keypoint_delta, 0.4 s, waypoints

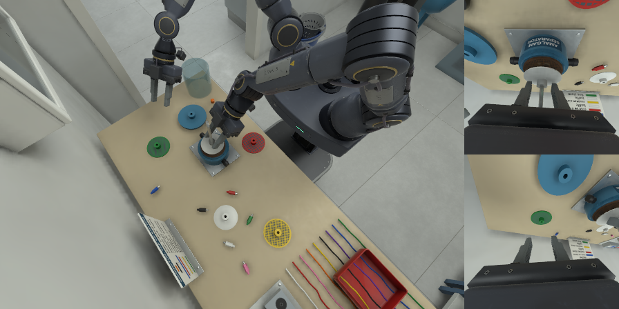R -257 595 456, -26 77 -59, 92 0 -40, 40. L -85 649 332, -54 77 -34, 54 0 -84, 40. Base. Camera 746, -3 92 39, 100 3 0

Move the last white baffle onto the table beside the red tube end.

R500500500 L500502499478499534521499467
